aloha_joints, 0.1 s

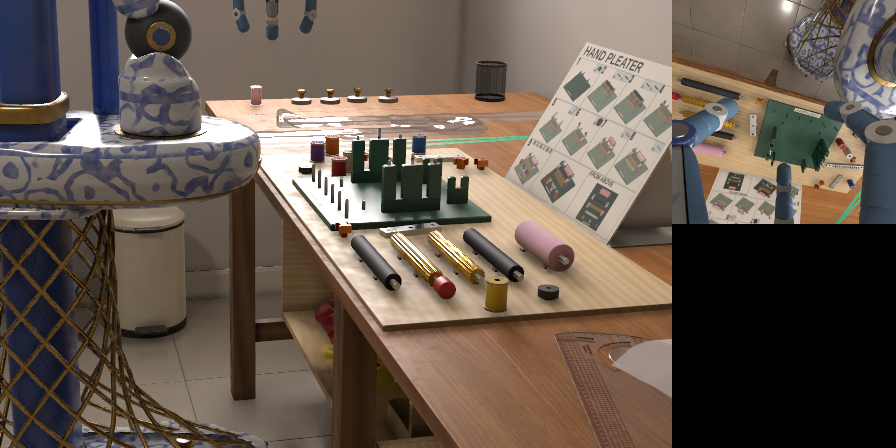R joints -13 -21 -43 118 -14 78 -115, 262 -190 1133, 0 0 -100, 0 100 0, 95, tips 0 -59 147, 46 27 147, -46 27 147. Torso joints 536. Base. Camera 325 -1908 1338, 2 96 -29, 100 -2 2
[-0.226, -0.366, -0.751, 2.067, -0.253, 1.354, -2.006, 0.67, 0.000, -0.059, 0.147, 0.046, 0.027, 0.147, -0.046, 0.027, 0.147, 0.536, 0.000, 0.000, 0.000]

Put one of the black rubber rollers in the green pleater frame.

[-0.225, -0.360, -0.750, 2.064, -0.253, 1.353, -1.999, 0.54, 0.000, -0.051, 0.147, 0.036, 0.021, 0.147, -0.036, 0.021, 0.147, 0.536, 0.000, 0.000, 0.000]
